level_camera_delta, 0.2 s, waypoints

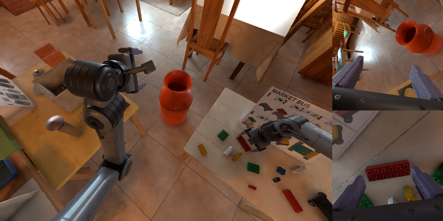R 483 749 160, 0 100 0, 39 0 -92, 94. L -91 318 314, 23 61 76, 5 77 -64, 94. Base. Camera 799, 0 90 44, 100 0 0

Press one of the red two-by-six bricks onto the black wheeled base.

R500512499500500500500 L500500500 B500500500
